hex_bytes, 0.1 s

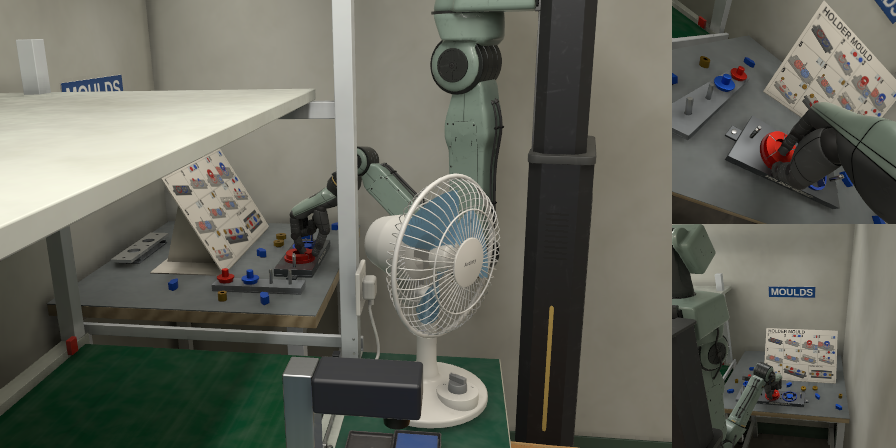R -82 525 1615, -4 100 3, -96 -5 29, 4, tips 20 39 148, 22 70 150, 8 54 76, -14 51 67. Base. Camera 1371, -1 27 96, 100 3 0

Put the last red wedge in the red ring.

7FF7FF804800800800FFF7F27C68127F7839814800800800800800800800800800
